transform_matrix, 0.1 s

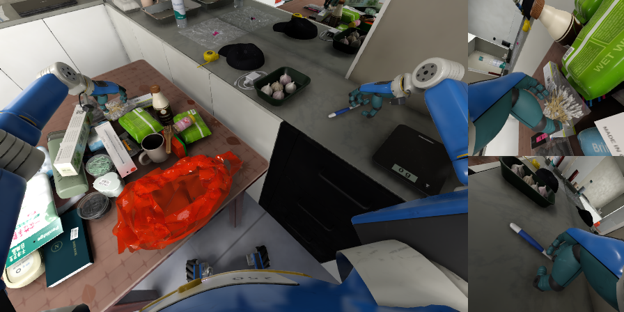R 558 -538 110, 0 0 -100, 97 25 0, 18, tips 17 24 106, 17 70 108, 6 43 74. L 798 350 72, 24 24 -94, -70 71 0, 62, tips 15 -8 124, 21 -85 125, 4 -86 125. Base. Head -10 55. Camera 123 -14 574, 56 -10 -82, -17 -98 0
right matrix: -0.248 0.969 -0.003 0.558 0.969 0.248 -0.003 -0.538 -0.002 -0.003 -1.000 0.110; gripper: 0.018; thumb: 0.017 0.024 0.106; index: 0.017 0.070 0.108; middle: 0.006 0.043 0.074
left matrix: -0.668 -0.703 0.243 0.798 -0.662 0.711 0.236 0.350 -0.339 -0.003 -0.941 0.072; gripper: 0.062; thumb: 0.015 -0.008 0.124; index: 0.021 -0.085 0.125; middle: 0.004 -0.086 0.125
base: 0.000 0.000 0.000
head: -0.174 0.959

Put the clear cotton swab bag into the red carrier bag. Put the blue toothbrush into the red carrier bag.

right matrix: -0.273 0.962 -0.004 0.574 0.962 0.273 -0.002 -0.513 -0.001 -0.004 -1.000 0.104; thumb: 0.017 0.024 0.107; index: 0.017 0.069 0.108; middle: 0.006 0.043 0.075
left matrix: -0.668 -0.703 0.242 0.798 -0.663 0.711 0.236 0.350 -0.338 -0.003 -0.941 0.071; thumb: 0.015 -0.009 0.125
